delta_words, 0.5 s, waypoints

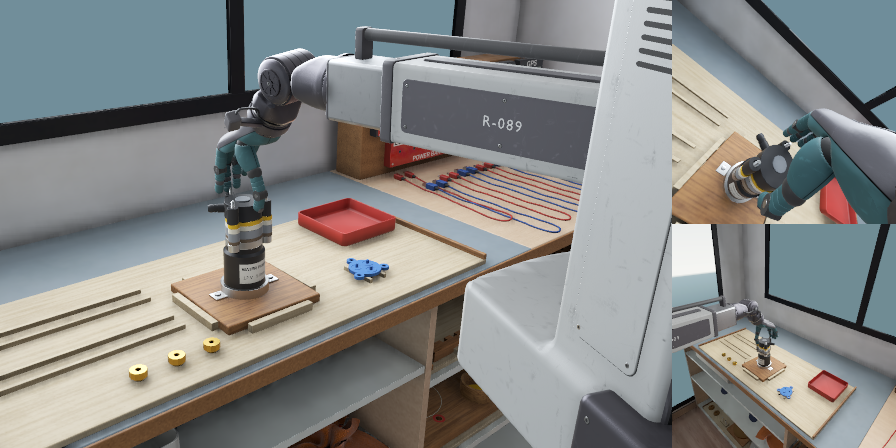R -140 380 1037, 1 100 0, -66 1 75, 86, tips 15 -3 122, 21 97 121, 4 99 123, -12 98 120, -28 96 101. Base. Camera 572, 1 38 92, 100 -3 0

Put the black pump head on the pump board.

R down 13 close 2t500500500i499499500m500499500r500501500l500500500 B500500500
